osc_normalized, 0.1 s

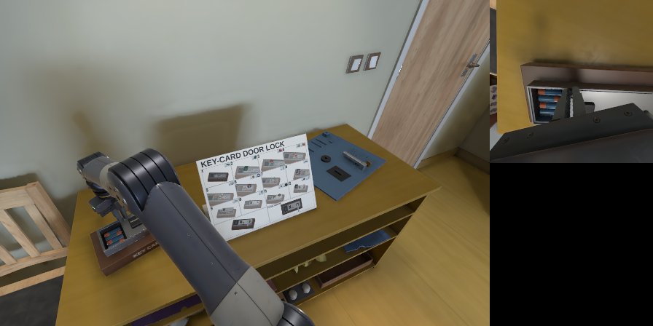R 652 183 90, 0 0 -100, 41 -91 0, 8. Base. Camera 13 107 734, 64 -43 -64, -55 -83 0

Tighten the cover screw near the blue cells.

[0.000, -0.004, -0.001, -0.006, -0.005, -0.342, 0.90, 0.000, 0.000, 0.000]
